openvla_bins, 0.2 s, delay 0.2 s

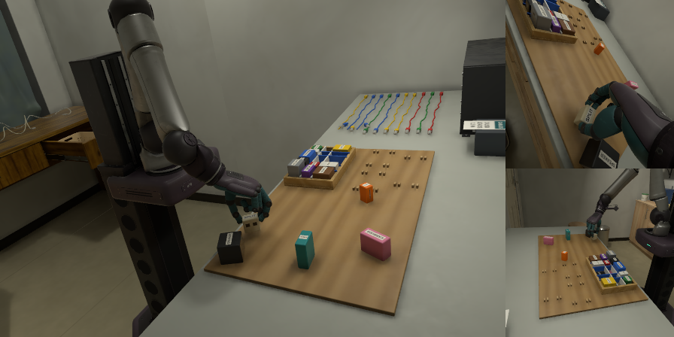R -9 113 904, 17 90 40, 98 -20 6, 34, tips 16 24 125, 22 73 126, 4 73 126, -10 40 66, -21 39 60. Base. Camera 1300, -17 -90 -40

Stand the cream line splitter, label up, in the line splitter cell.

142 108 145 134 158 142 51 128 128 128 128 128 128 128 128 128 128 128 128 128 128 128 128 128 128
